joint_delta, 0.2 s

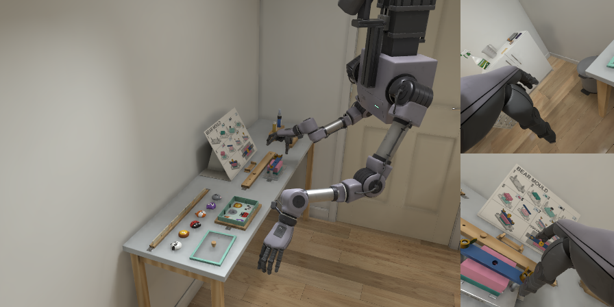R joints -35 31 107 -34 -36 83, 352 -463 125, 32 -14 -94, 80 -50 34, 96, tips 15 -12 123, 26 102 125, 5 106 125, -11 40 67, -27 38 60. L joints 22 10 69 -15 -62 44, 590 425 118, 2 0 -100, -74 -67 -1, 96, tips 15 12 123, 26 -105 124, 5 -106 125, -16 -106 122, -40 -102 103. Torso joints 648. Base. Camera 867 1490 1048, -12 -90 -43, -99 14 -2

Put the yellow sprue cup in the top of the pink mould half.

R504507496523496456495t500510502i500497500m500496500r500500500l500500500 B500500500
